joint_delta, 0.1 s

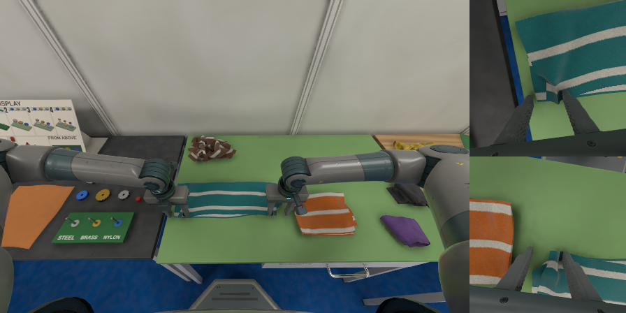R joints 70 42 -99 128 -116 83 89, 425 -168 820, 0 0 -100, -1 100 0, 56. L joints 77 48 -109 131 64 -75 88, 417 219 819, 0 0 -100, 1 -100 0, 56. Torso joints 744. Base. Head 0 48. Camera 134 0 1468, 67 0 -75, 0 -100 0

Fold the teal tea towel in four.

R508503499505507500500504 L504504502508500496503504 T499 B500500500
